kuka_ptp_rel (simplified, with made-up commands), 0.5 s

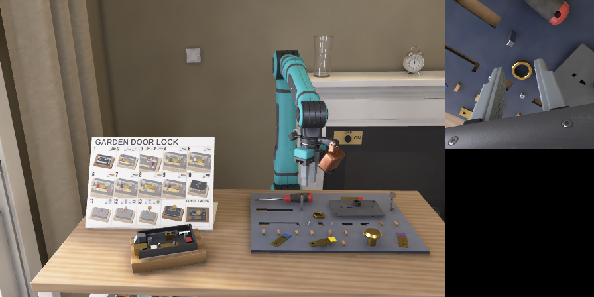R joints -5 -12 115 -1 77 -44, 524 38 127, 1 -1 -100, -76 65 -1, 33. Camera 1789 -126 681, -94 -9 -33, -8 100 -3

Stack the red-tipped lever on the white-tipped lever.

PTP_REL {A1 -16.08, A2 -3.56, A3 5.59, A4 -0.13, A5 -2.01, A6 -10.86}
